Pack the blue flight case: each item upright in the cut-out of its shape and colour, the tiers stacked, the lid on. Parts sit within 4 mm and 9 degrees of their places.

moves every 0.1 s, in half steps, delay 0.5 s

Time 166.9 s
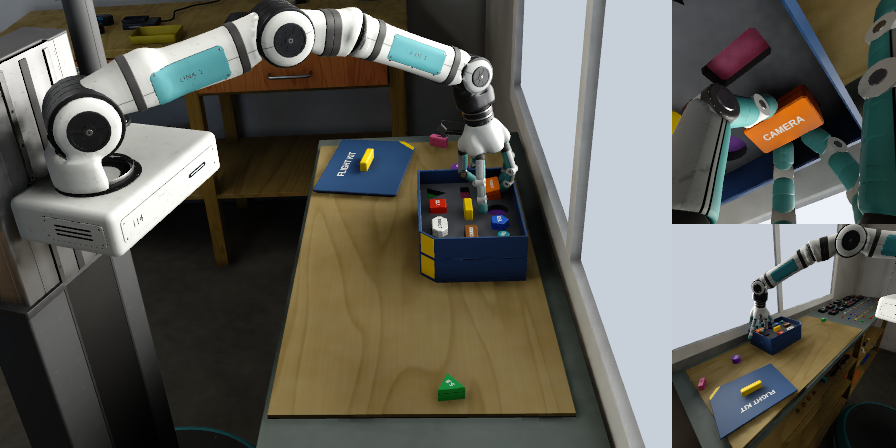C532 R566705615520598499598480494029t500478647i595469643m513518646r486518646l411471645e467604577

Rt500500499m501501500
Rt500497500i502500499m503503500r497502500l496499498
Rt500495499i503499498m503503500r497503499
Rt500496500
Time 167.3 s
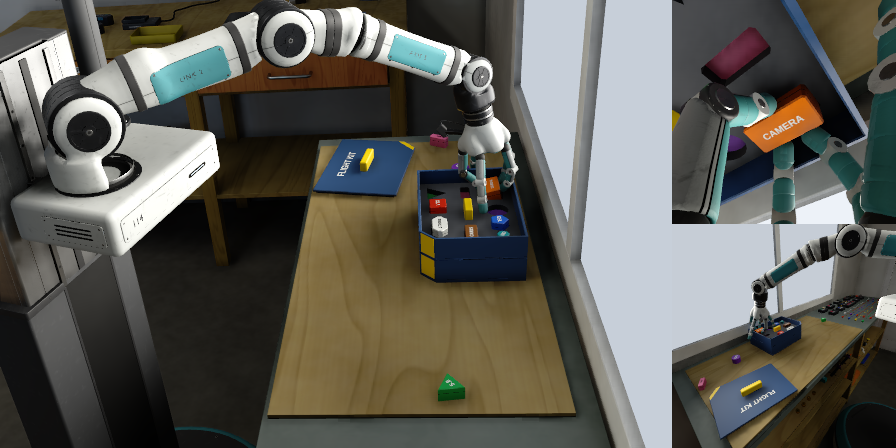C532 R566705615520598499598480494031t500476647i595469643m513519646r486519647l411471645e467604577

R496498499t500499500m501500500
hold
hold
Rr500500501
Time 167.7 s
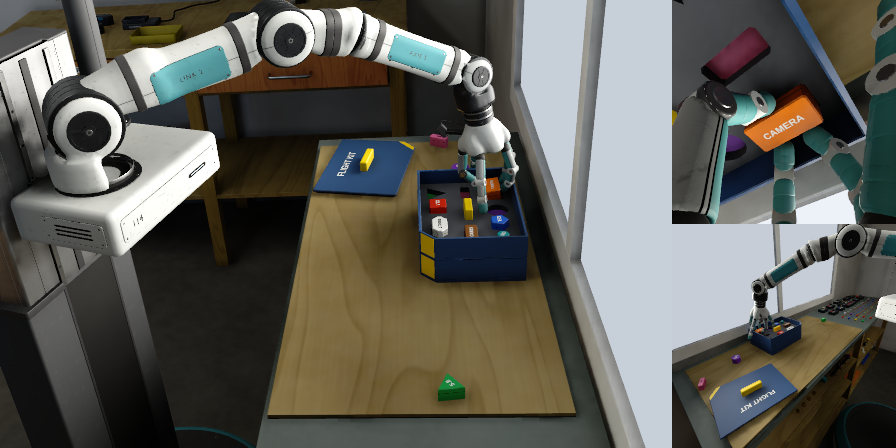C532 R566705615520598499598480494036t500474647i596469642m515521646r485521647l409470645e467604577

hold
hold
R497480499t500498500i506498495m501502500r499502500l491497494
R496462495i509497493l487496492
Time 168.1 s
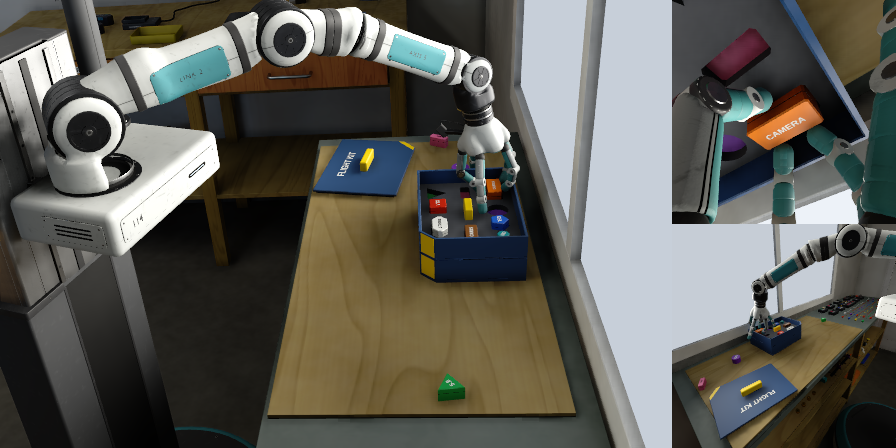C532 R566705615520598499598480494040t500472647i598468641m517522646r483522646l407470644e467604577

R489450474i509497493m501502501l487496491
R483450449501502502500i509497492l488496491
R477458423501504504500i507498494l495498495
R471474406499504504500l493498493
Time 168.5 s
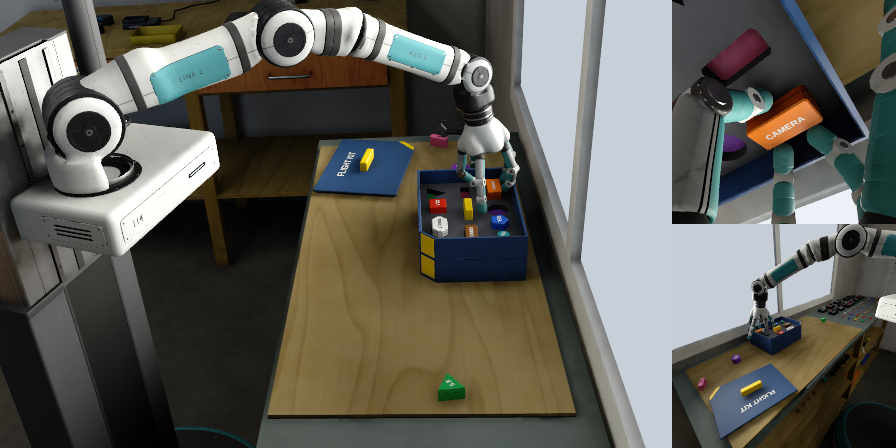C532 R566704615520598499598480494041t500472647i599468640m517522646r483523647l406469643e467604577

R468486399499504504500l496499496
R469494401500506506500
R469498401500506506500l498499499
R469498399499504504500
